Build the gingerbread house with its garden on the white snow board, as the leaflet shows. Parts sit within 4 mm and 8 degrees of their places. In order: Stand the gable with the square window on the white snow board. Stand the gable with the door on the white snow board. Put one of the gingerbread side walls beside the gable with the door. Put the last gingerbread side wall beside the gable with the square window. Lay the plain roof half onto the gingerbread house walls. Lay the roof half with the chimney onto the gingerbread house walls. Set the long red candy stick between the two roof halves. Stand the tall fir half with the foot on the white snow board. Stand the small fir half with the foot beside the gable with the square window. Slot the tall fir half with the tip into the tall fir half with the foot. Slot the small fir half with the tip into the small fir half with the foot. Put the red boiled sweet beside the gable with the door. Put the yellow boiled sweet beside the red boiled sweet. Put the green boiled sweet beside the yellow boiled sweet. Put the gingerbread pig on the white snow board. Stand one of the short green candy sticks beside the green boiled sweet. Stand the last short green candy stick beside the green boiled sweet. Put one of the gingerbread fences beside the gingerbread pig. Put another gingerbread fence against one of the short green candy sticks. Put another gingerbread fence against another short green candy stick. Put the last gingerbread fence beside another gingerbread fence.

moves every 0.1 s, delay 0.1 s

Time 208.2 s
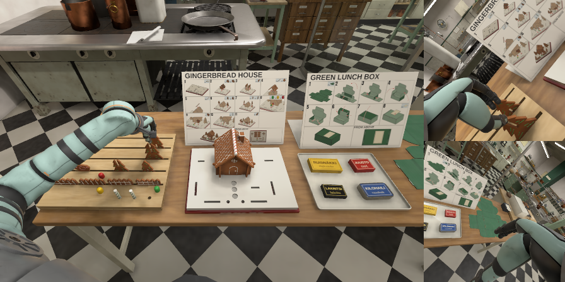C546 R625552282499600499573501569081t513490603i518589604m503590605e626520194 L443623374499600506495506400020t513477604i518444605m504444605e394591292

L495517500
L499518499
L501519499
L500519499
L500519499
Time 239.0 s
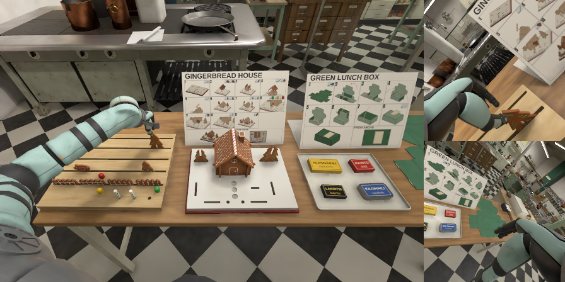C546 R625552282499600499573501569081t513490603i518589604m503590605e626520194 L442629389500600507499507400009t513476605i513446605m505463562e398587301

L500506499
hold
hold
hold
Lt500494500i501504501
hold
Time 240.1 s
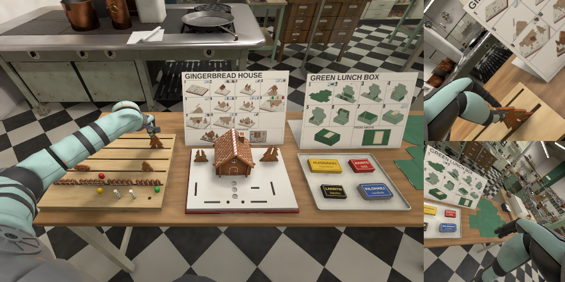C546 R625552282499600499573501569081t513490603i518589604m503590605e626520194 L442632389500600507499507400000t513469605i514454606m505463562e399587301

Lt501493497i501508497m500500498
Lt501490496m500500497
Lt501491497i500505498
Li501504498m500500497
L499493499
L499482499
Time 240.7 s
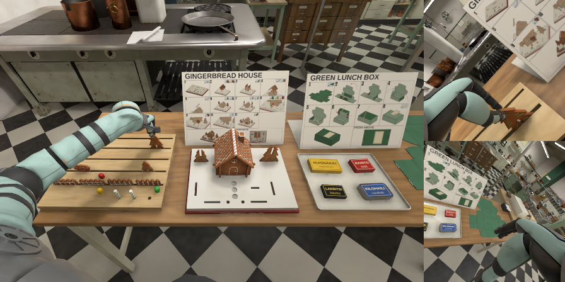C546 R625552282499600499573501569081t513490603i518589604m503590605e626520194 L442631389500600507499507400000t513470605i514457605m505463558e398587301

L501471499m500500497
L501462499
L503455498500501500500
L507449498500503500500
L514448497500506500500
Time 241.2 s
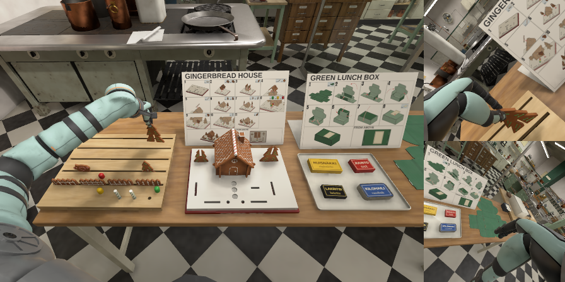C546 R625552282499600499573501569081t513490603i518589604m503590605e626520194 L443613388500600508498508400000t512470605i514457606m505463555e396578304

L523451496499509500500
L532461494499513500500t502491497i500504498m500499499
L539475492500516500500
L544485492500518500500
L545492492500519499500
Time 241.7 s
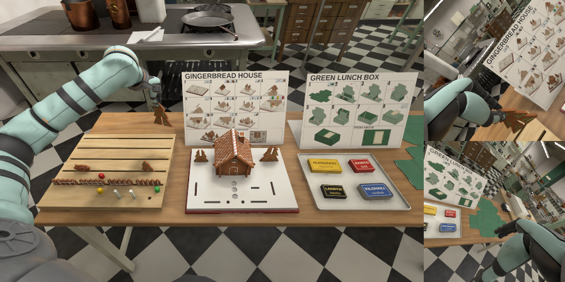C546 R625552282499600499573501569081t513490603i518589604m503590605e626520194 L459593386501600507475507404000t513470605i514457605m505462554e402572312

L545495492500519499500
L545496491500519500500
L544495491500518500500
L544495491500518499500
L545496492500519499500
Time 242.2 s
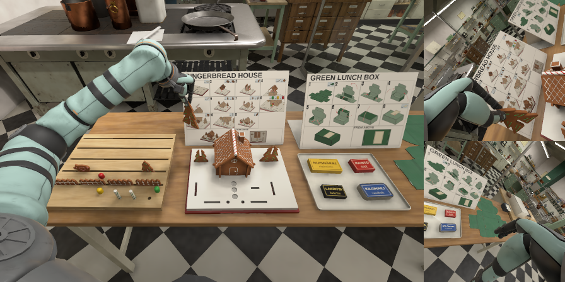C546 R625552282499600499573501569081t513490603i518589604m503590605e625520194 L485591382503600506442507419000t513470605i514457605m505462554e415574320

L545495492500518499500
L545495491500518499500
L544496491500519499500
L544495492501519500500
L544495492501518500500
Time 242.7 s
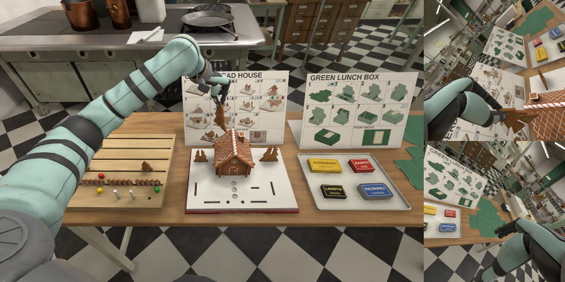C546 R625552282499600499573501569081t513490603i518589604m503590605e625520194 L510589378506600504417507445000t513470605i514457605m505462554e434573326

L544495491500518499500
L544495491500518499500
L544496492500518500500t502490497i500503499
L543498492501518500500
L540503492501517499500
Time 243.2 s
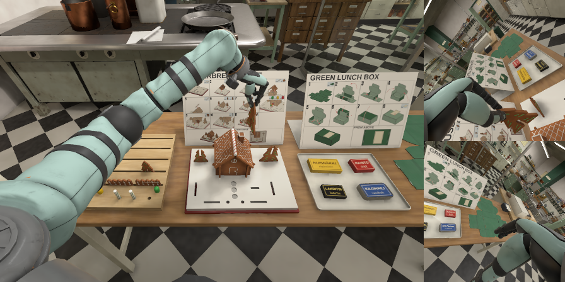C546 R625552282499600499573501569081t513490603i518589604m503590605e625520194 L536587374506600501403506477000t513470605i514456606m505462554e457568328

L537510493500515499500
L529518494500511499500
L517525496501507499500
L506524498501504500500
L500516499501501500500
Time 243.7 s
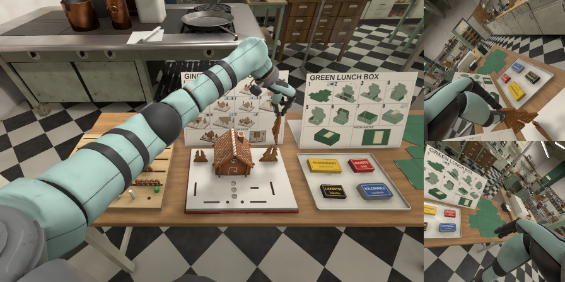C546 R625552282499600499573501569081t513490603i518589604m503590605e625520194 L552597371507600500400507500000t513470605i514456606m505462554e472568325

L498508499
hold
hold
hold
L499499500
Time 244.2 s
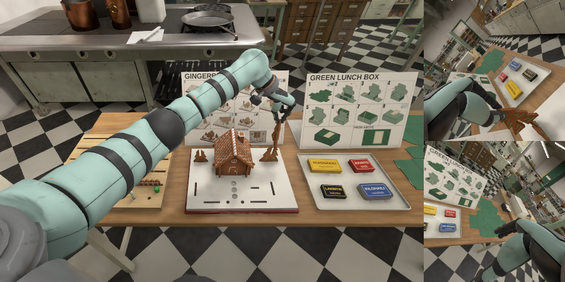C546 R625552282499600499573501569081t513490603i518589604m503590605e625520194 L552601371507600500400507500000t513470605i514456606m505462554e473569324

L499499499
L499499496502498500500
L499500492504497500500
L499501490505497500500
L499501490504497500500
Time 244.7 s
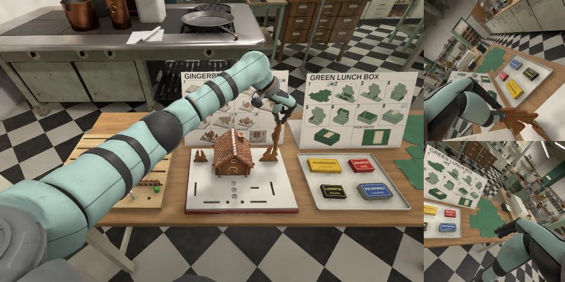C546 R625552282499600499573501569081t513490603i518589604m503590605e625520194 L552602369507600505400507497000t513469605i514456606m505462554e469573324

L499500494
hold
hold
hold
hold
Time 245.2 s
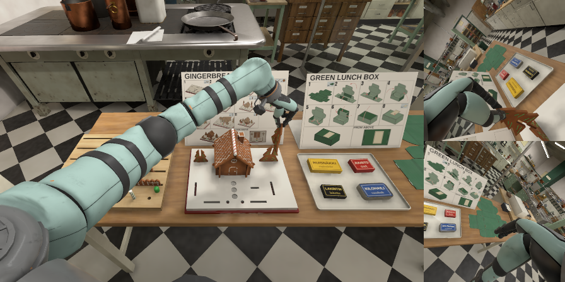C546 R625552282499600499573501569081t513490603i518589604m503590605e625520194 L553602367507600507400507495000t513469605i514455606m505462554e468574324

L497498499
hold
hold
hold
hold
